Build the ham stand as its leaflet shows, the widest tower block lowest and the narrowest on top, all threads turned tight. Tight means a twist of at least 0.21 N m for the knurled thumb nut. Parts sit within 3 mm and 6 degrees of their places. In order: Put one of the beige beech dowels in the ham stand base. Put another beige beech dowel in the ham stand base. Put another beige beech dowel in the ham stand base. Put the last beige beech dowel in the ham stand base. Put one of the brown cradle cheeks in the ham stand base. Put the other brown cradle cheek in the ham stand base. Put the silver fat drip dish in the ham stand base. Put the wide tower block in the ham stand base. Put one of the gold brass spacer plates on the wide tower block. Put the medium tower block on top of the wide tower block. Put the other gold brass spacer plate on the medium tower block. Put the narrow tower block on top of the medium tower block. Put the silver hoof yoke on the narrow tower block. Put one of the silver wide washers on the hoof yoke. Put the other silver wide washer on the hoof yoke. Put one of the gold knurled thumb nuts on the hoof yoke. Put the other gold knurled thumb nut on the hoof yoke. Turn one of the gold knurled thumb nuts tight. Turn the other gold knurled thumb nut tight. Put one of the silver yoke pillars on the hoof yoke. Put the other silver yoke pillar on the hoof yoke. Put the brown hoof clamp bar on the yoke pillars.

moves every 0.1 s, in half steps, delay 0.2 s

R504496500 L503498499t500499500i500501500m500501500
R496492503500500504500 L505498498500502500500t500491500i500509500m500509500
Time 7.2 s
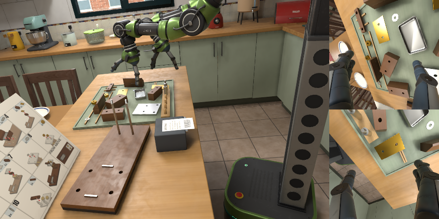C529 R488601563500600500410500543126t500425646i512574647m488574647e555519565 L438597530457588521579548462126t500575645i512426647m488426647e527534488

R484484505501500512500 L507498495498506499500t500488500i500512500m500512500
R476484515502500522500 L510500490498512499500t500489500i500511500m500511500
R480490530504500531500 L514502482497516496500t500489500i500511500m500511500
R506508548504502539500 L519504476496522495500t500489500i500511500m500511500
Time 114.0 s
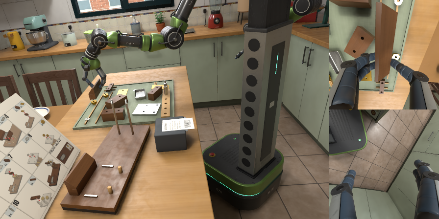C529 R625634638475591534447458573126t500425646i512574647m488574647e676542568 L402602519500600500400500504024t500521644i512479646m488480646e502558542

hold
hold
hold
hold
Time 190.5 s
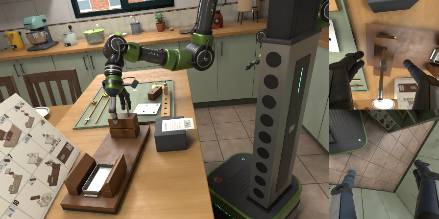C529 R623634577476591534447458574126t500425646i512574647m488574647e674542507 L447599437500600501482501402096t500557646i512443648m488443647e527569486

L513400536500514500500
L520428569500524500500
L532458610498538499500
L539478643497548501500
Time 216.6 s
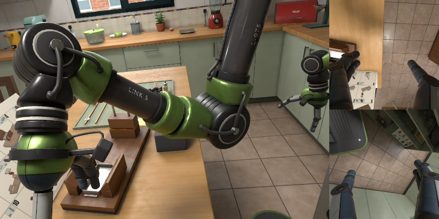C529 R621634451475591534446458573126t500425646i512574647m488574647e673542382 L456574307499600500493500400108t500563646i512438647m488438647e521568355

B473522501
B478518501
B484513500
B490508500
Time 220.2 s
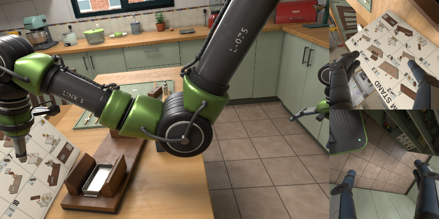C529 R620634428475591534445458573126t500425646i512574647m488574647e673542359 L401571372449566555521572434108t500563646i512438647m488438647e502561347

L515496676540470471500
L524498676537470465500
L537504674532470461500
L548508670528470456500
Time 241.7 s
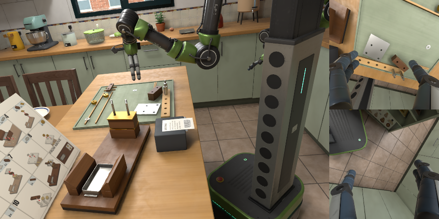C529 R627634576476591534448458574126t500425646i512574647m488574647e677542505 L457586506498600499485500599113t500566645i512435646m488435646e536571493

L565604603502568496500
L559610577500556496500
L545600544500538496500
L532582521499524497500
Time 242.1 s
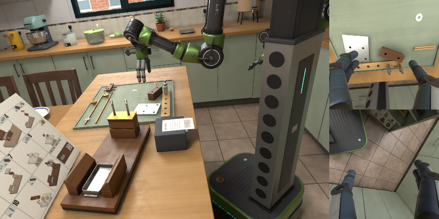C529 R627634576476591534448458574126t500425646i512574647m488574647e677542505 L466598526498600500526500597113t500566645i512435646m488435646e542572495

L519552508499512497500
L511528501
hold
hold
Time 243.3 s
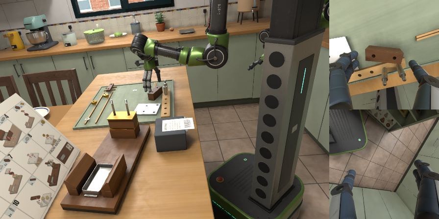C529 R627634576476591534448458574126t500425646i512574647m488574647e677542505 L472613531501600500543500590113t500566645i512435646m488435646e547572495

L502512501500502500500
L502524501
L504536500502504501500
L503542499
L503542499
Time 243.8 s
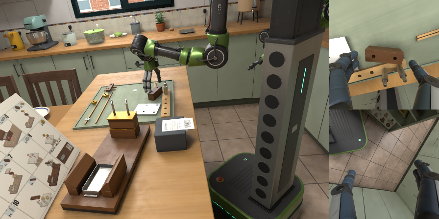C529 R627634576476591534448458574126t500425646i512574647m488574647e677542505 L473614531501600500543500590113t500566645i512435646m488435646e547572495

L500540500
L502528501
hold
hold
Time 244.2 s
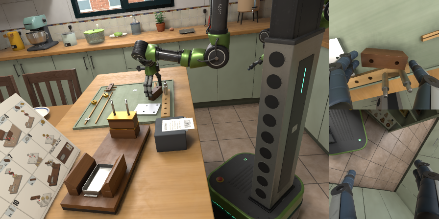C529 R627634576476591534448458574126t500425646i512574647m488574647e677542505 L473621531500600500544499590113t500566645i512435646m488435646e548572494

hold
hold
Lt500495500i500506500m500505500
Lm500506500
Lt500495500i500507500m500506500
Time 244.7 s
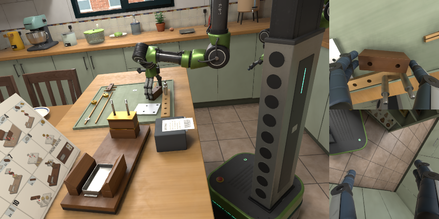C529 R627634576476591534448458574126t500425646i512574647m488574647e677542505 L473623531500600500544500590113t500566645i512435646m488435646e548572494

Lt500495500i500507500m500506500
Lt500495500i500507500m500506500
Lt500495500i500507500m500506500
Lt500499501i500503501m500502501
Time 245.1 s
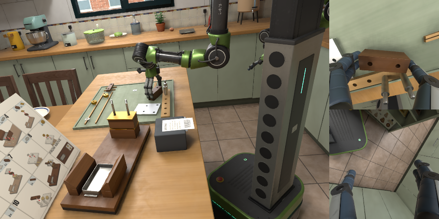C529 R627634576476591534448458574126t500425646i512574647m488574647e677542505 L473623531500600500544500590099t500559645i512443646m488443646e548572494

Lt500489501i500509501m500508501
Lt500477501i500517501m500516501
Lt500470499i500523500m500522500
Lm500522500
Lt500471499i500525500m500523500
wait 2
L497480501
L495456502499498502500
L482418500503492504500
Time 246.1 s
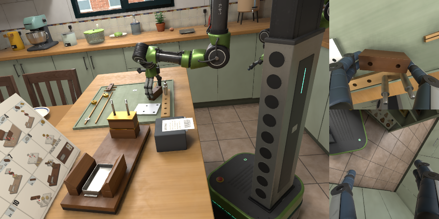C529 R627634576476591534448458574126t500425646i512574647m488574647e677542505 L473623531500600500544500590094t500556645i512445646m488445647e548572494

L472386497504482505500
L459364478504470505500
L451356456505458503500
L446360426504444502500
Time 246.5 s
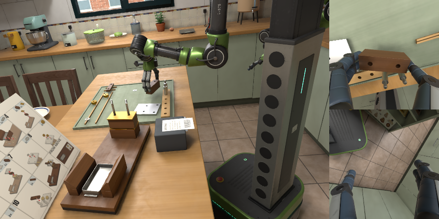C529 R627634576476591534448458574126t500425646i512574647m488574647e677542505 L470611531498600502540499592094t500556645i512445646m488445647e547572495

L443372402502434501500
L444388380502426501500
L448404364500420500500
L450420351500416500500
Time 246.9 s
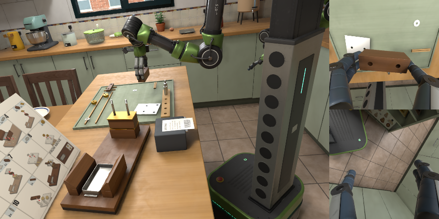C529 R627634576476591534448458574126t500425646i512574647m488574647e677542505 L461590521497600503512497599094t500556645i512445646m488445647e540571495

L455434342499414497500
L460446336499412497500
L465456332499410497500
L472466327499410497500
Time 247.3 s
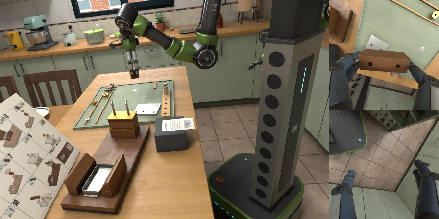C529 R627634576476591534448458574126t500425646i512574647m488574647e677542505 L453578499496600502469497595094t500556645i512445646m488445647e533570492

L476474324499410497500
L484484322497410496500
L490492323497410496500
L495500330497414496500
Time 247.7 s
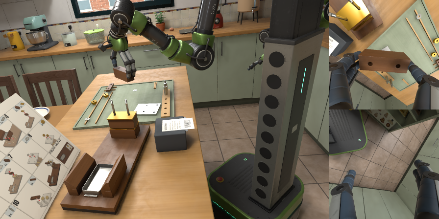C529 R627634576476591534448458574126t500425646i512574647m488574647e677542505 L448573473498600502429497571094t500556645i512445646m488445647e527569486

L501508344499422497500
L503516375498438499500
L505522410498454499500
L505520448
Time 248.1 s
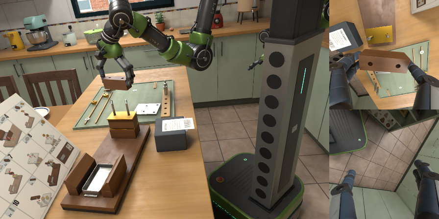C529 R627634576476591534448458574126t500425646i512574647m488574647e677542505 L447573450499600501407499538094t500556645i512445646m488445647e524567478

L504512475
hold
L501500498497498501500
hold
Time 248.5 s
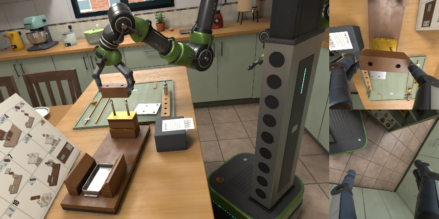C529 R627634576476591535448458574126t500425646i512574647m488574647e677542505 L447576438500600501402499519094t500556645i512445646m488445647e524567476

hold
L504508502498500499500
L505516503
L504522505498498499500
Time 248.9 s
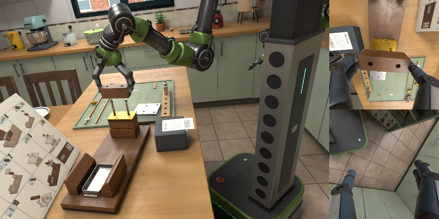C529 R627634576476591535448458574126t500425646i512574647m488574647e677542505 L447576438499600500402499518094t500556645i512445646m488445647e524567476

L504524505
L503522504
L504520502
L502514501
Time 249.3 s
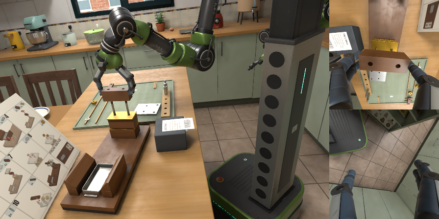C529 R627634576476591535448458574126t500425646i512574647m488574647e677542505 L448579438500600499402500518094t500556645i512445646m488445647e526567477

hold
hold
hold
hold
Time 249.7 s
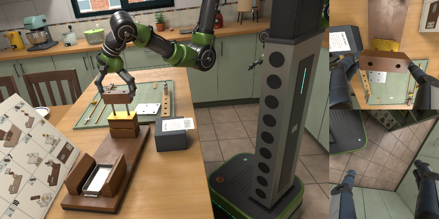C529 R627634576476591535448458574126t500425646i512574647m488574647e677542505 L448582438500600499402500517094t500556645i512445646m488445647e527568478

hold
hold
L503496504
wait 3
L502514501
L502530501
L502550501
L504560502
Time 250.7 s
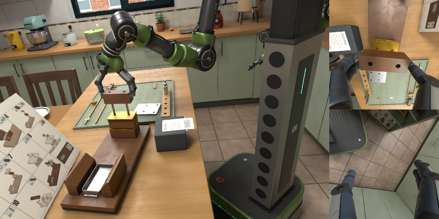C529 R627634576476591535448458574126t500425646i512574647m488574647e677542505 L448582438500600499402500517094t500556645i512445646m488445647e527568478

L504556502
L504546502
L501536503
L501528503
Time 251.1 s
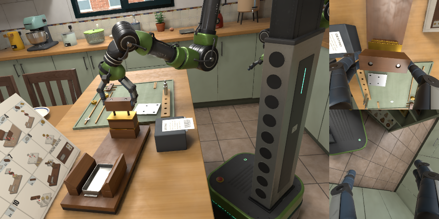C529 R627634576476591535448458574126t500425646i512574647m488574647e677542505 L448590438500600499402500517094t500556645i512445646m488445647e530569480

L501518503
hold
hold
hold
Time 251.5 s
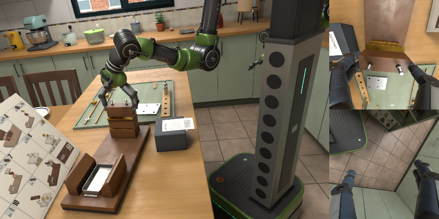C529 R627634576476591535448458574126t500425646i512574647m488574647e677542505 L448595438500600499402500517094t500556645i512445646m488445647e532569481

Lt500478500i500518500m500517500
L502500501t500493501i500506501m500506501
Lt500501500i500499500m500499500
L502498501t500502500i500498500m500498500
Lt500503500i500497500m500497500
L502494501t500504500i500496500m500496500
L502476501500502500500t500510500i500490500m500491500
L501454503t500508500i500492500
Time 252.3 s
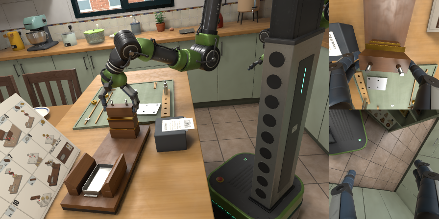C529 R627634576476591534448458574126t500425646i512574647m488574647e677542505 L448595438500600499402500517099t500559645i512443646m488443647e532569481

L501422503t500505500
L499402502
L494406499498504499500
L484426496496512495500
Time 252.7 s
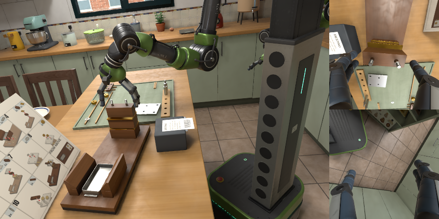C529 R627634576476591535448458574126t500425646i512574647m488574647e677542505 L448588438500600499402500518117t500568645i512434646m488434647e530569480

L463462489490526490500
L440490482482544486500
L415512477477560483500
L398522480474574481500
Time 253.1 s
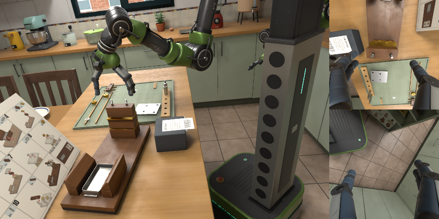C529 R627634576476591534448458574126t500425646i512574647m488574647e677542505 L446578438501600497403502523117t500568645i512434646m488434647e524566476

L388522486471582482500
L385520495472588485500
L388514506473590488500
L390510514474592489500
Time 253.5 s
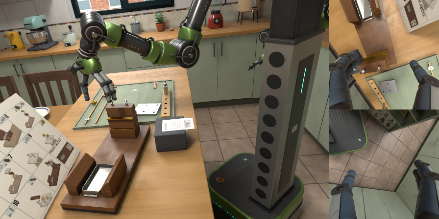C529 R627634576476591535448458574126t500425646i512574647m488574647e677542505 L430581434508598480420518558117t500568645i512434646m488434647e510560472

L394508525475592491500
L396506533477592492500
L402504543478592495500
L408502551480592496500
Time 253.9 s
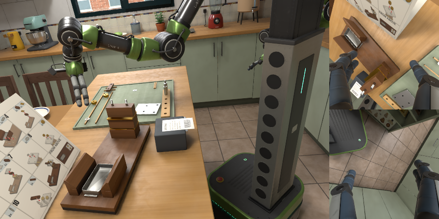C529 R627634576476591534448458574126t500425646i512574647m488574647e677542505 L412583435500594465457532584117t500568645i512434646m488434647e497552471

L414502561480592499500
L420502566483594498500
L425502573482594500500
L432502577484594501500
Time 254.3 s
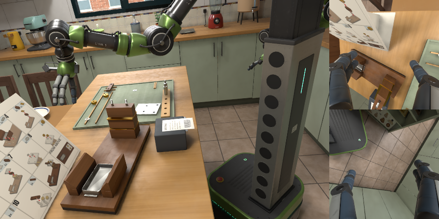C529 R627634576476591534448458574126t500425646i512574647m488574647e677542505 L398584443484589458501542591117t500568645i512434646m488434647e488546474

L440502584484592501500
L449502588485592499500
L457504593487592500500
L466508593487592500500
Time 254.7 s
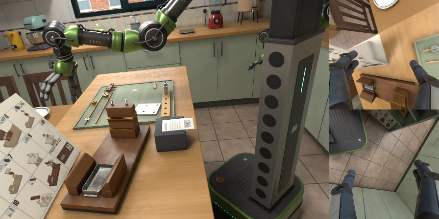C529 R627634576476591534448458574126t500425646i512574647m488574647e677542505 L387585454464586463542550576117t500568645i512434646m488434647e483542479

L475510593486592501500
L485512596484592501500
L497514596484590501500
L507514594485590499500
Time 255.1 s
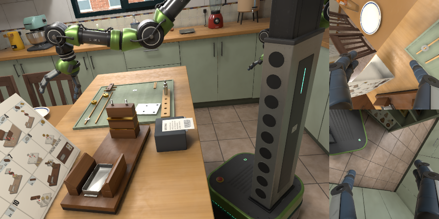C529 R627634576476591534448458574126t500425646i512574647m488574647e677542505 L381586467451584476569554548117t500568645i512434646m488434647e481541484

L517516591483590498500
L527518587483588498500
L539522584481588497500
L549524578480588496500
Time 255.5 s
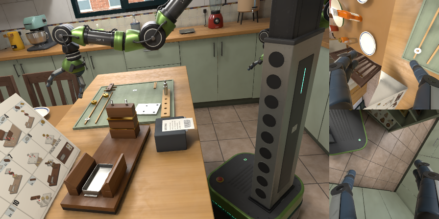C529 R627634576476591534448458574126t500425646i512574647m488574647e677542505 L381588483444583496583556501117t500568645i512434646m488434647e483544489

L564526572479588493500
L574528564477588492500
L588528556475586491500
L601530549473586490500
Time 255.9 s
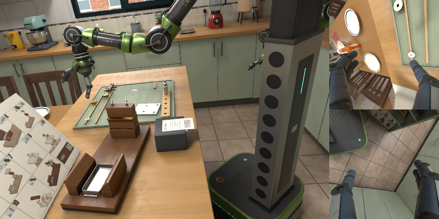C529 R627634576476591534448458574126t500425646i512574647m488574647e677542505 L389592496448584513574552458117t500568645i512434646m488434647e489549494

L615530536470584489500
L628530527469584486500
L643528512465582484500
L656528501465580481500
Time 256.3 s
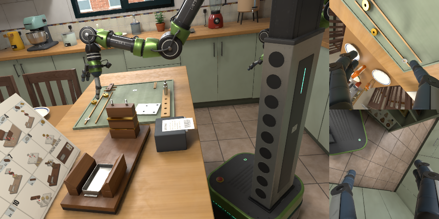C529 R627634576476591534448458574126t500425646i512574647m488574647e677542505 L404597503460589521549541423117t500568645i512434646m488434647e500557497

L665526488462576478500
L671526477463572476500
L671528468463566476500
L669534463464558474500
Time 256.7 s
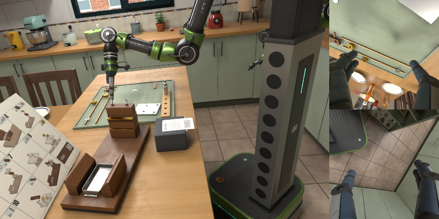C529 R627634576476591534448458574126t500425646i512574647m488574647e677542505 L424602503475595519519524405117t500568645i512434646m488434647e517566498

L656546463470546475500
L635558468476534476500
L603562477485520481500
L570558487
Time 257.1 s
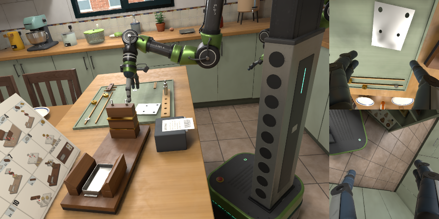C529 R627634576476591534448458574126t500425646i512574647m488574647e677542505 L452608497493600504487503401117t500568645i512434646m488434647e538571496

L540542494498504492500
hold
hold
hold
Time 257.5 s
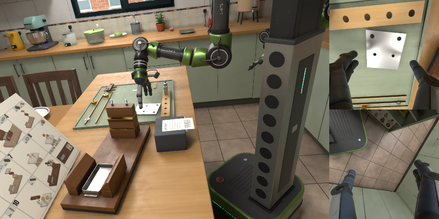C529 R627634576476591534448458574126t500425646i512574647m488574647e677542505 L463616494500600500481500402117t500568645i512434646m488434647e550572494

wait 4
L500500500
L498500499
hold
hold
hold
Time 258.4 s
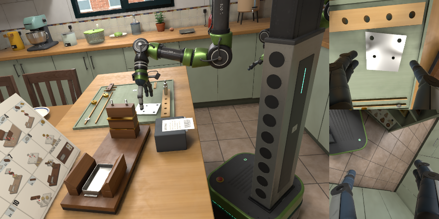C529 R627634576476591534448458574126t500425646i512574647m488574647e677542505 L464617494500600500481500402117t500568645i512434646m488434647e550572494

hold
L502516501
L502532501
L502544501
L500546500
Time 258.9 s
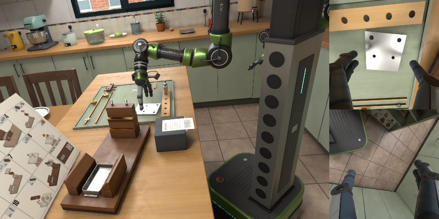C529 R627634576476591534448458574126t500425646i512574647m488574647e677542505 L463617494500600500481500402117t500568645i512434646m488434647e550572494

L500544500
L500538500
L502526501
L502514501
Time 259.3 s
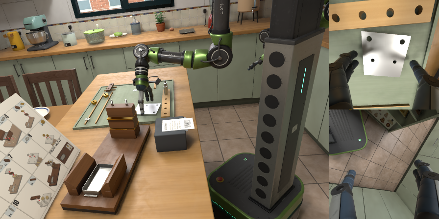C529 R627634576476591534448458574126t500425646i512574647m488574647e677542505 L463623494501600500481500402117t500568645i512434646m488434647e551572494

L502506501
L502502501499500502500
hold
hold
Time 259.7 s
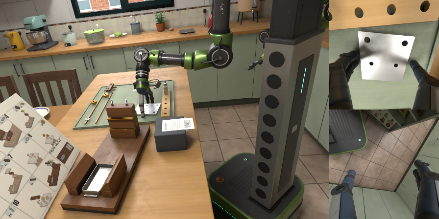C529 R627634576476591534448458574126t500425646i512574647m488574647e677542505 L463627494500600500481500402117t500568645i512434646m488434647e551572494

Lt500495500i500505500m500504500
Li500506500m500505500
Lt500495500m500506500
Lt500495500i500507500m500506500
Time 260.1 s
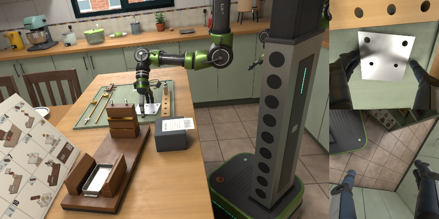C529 R627634576476591534448458574126t500425646i512574647m488574647e677542505 L464627494500600500481500402116t500567645i512434646m488434646e551572494

Lt500495500i500507501m500507501
Lt500495500i500507501m500507501
Lt500500501i500507501m500507501
Lt500501500
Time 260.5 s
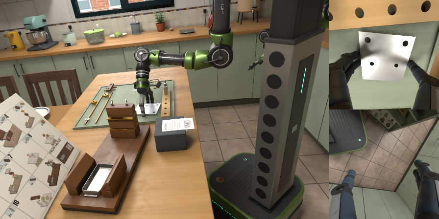C529 R627634576476591534448458574126t500425646i512574647m488574647e677542505 L464627494500600500481500402104t500560645i512440646m488439646e551572494

Li500502500m500506500
Lt500493501i500505501m500505501
Lt500482501i500513502m500512502
Lt500472500i500521501m500520501
Lt500472499i500524501m500523501
Lt500472499i500526501m500526501
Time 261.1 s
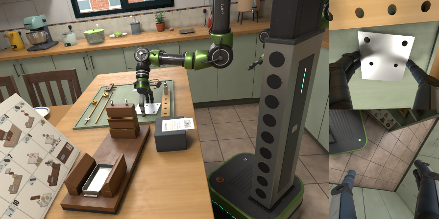C529 R627634576476591534448458574126t500425646i512574647m488574647e677542505 L464627494500600500481500402099t500558646i512441646m488441646e551572494

Li500527500
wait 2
L496484498
L489460499497500501500
L464426499497502505500
L437398503499502511500
L407384509502496517500
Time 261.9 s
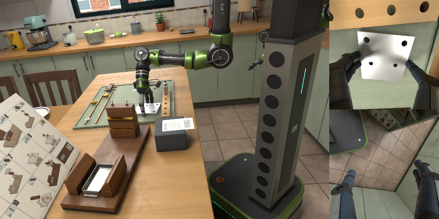C529 R627634576476591534448458574126t500425646i512574647m488574647e677542505 L463626494500600500481500402098t500557645i512442646m488442646e551572494

L387382517507488522500
L367392524515478524500
L353406529523468526500
L344418530529458527500
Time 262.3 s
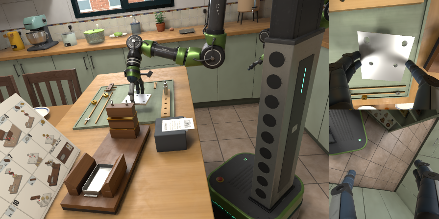C529 R627634576476591534448458574126t500425646i512574647m488574647e677542505 L454612495494600500481499402098t500557645i512442646m488442646e541572496

L340426528534450529500
L337430525537444529500
L339432517540436528500
L345432506541430524500
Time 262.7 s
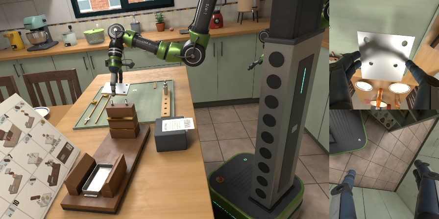C529 R627634576476591534448458574126t500425646i512574647m488574647e677542505 L431599500481598509497509400098t500557645i512442646m488442646e521567499

L355434496542426523500
L368438484541424522500
L381440473538422518500
L395444463537420515500
